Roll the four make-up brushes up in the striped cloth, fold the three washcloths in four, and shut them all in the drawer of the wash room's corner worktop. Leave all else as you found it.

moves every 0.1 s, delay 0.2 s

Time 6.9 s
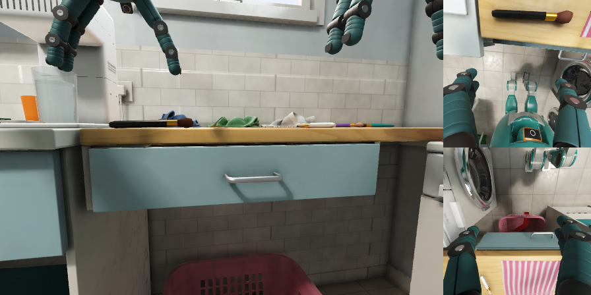C506 R547476305500600500402500479126t500425646i512574647m488574647e616437284 L461477319500600499598501521126t500575645i512426647m488426647e401431278 E489506

hold
R500498500 L500498500
R500494500e500499503 L500493500e500502503
R500488499e500495504 L500487499e500500504
R500483500e500489503 L500483500e500494503
R500478500501500500500e499485502 L500479500501500500500e502489502
R500473500e498484503 L500473499e503487501
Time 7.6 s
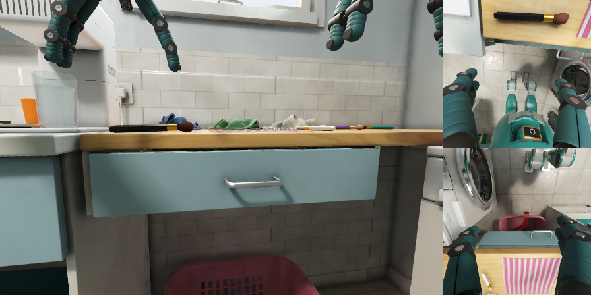C506 R551473304500600500402500480126t500425646i512574647m488574647e620438283 L465474319500600500598500520126t500575645i512426647m488426647e404432280 E489506

R500476499e498485503 L500476499e503486501
R500480499e499483501 L500479500e503484500
R500480500e500481499 L500480500e502482499
R501477500e499480499 L500477500e503481498
R501478499e500481498 L500478500501500500500e503481498
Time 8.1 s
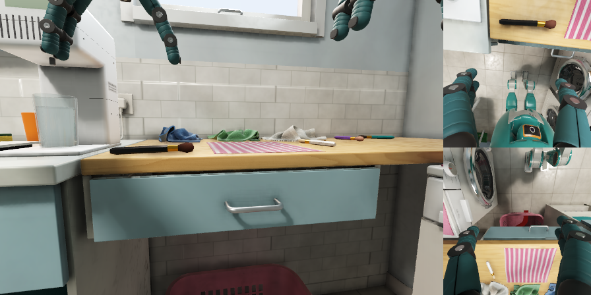C506 R550474304500600501402500480126t500425646i512574647m488574647e617442285 L464474319500600500598500520126t500575645i512426647m488426647e404438281 E489506

R500479499501500500500e500481498 L500479499e503481497
R499480500e500480498 L500480499e503481496
R500480500e500479497 L501479499e504480496
R500479500e500478495 L500478500e504477495
R500481499e500480496 L500480500e504479494
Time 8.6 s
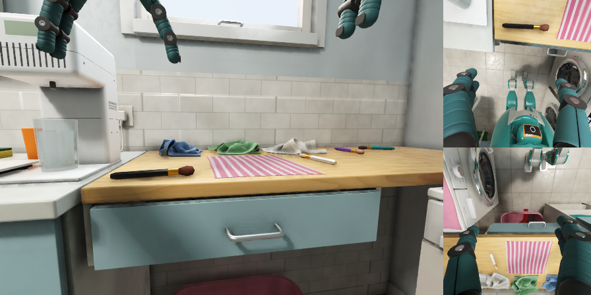C507 R551471300500600502402501479126t500425646i512574647m488574647e618441281 L465472314499600501598500521126t500575645i512426647m488426647e407438273 E489506

R500480499e500480496 L500481499501500501500e504480493
R500477500501500500500e500478494 L500477499e506476491
R500479500e499478493 L500479500500500500500e507477490
R501481500e499480493 L500481500e508479489
R500484501499500500500e498483493 L500485501e509481488
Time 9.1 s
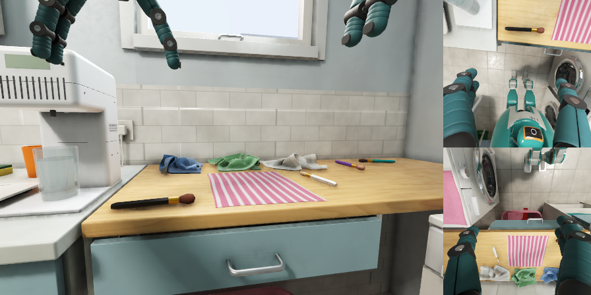C506 R551474301500600502402501478126t500425646i512574647m488574647e618444281 L465474314499600502598501522126t500575645i512426647m488426647e409440270 E489506

R500489501e497487493 L500491502499500500500e511484487
R500496502499500500500e496495497 L499498503498500500500e509492491
R500501503498500500500e496504502 L499503503498500499500e505501498
R499504503
L500499501
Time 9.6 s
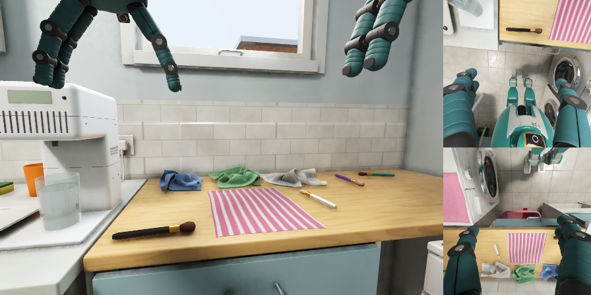C506 R549486301500600501402500479126t500425646i512574647m488574647e615454275 L463486315499600500598501520126t500575645i512426647m488426647e413448265 E489506

hold
hold
E500501
E500517
E501545
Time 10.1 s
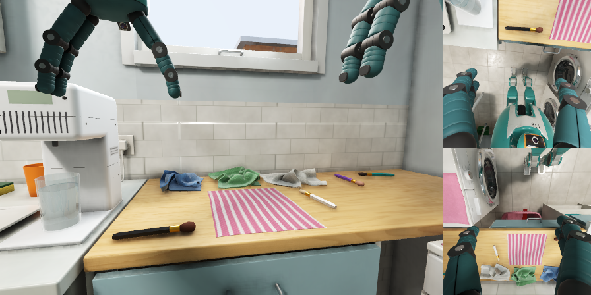C506 R549487301500600499402500479126t500425646i512574647m488574647e614456277 L463488316500600499598500520126t500575645i512426647m488426647e413450266 E489506

E501576
R501499499 E501594
E501592
E501567
hold
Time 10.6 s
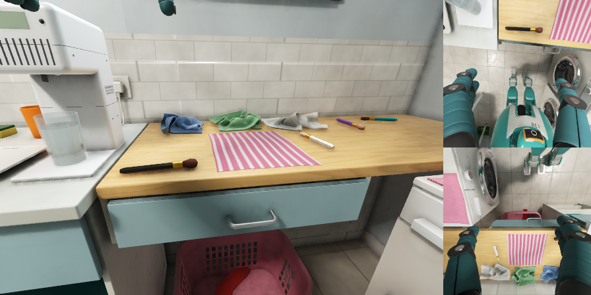C521 R551481298500600500402500480126t500425646i512574647m488574647e616450273 L465482312500600499598500520126t500575645i512426647m488426647e415445263 E489525

hold
hold
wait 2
L500499500
Lt500499500i500501500m500501500
Lt500491500i500509500m500509500
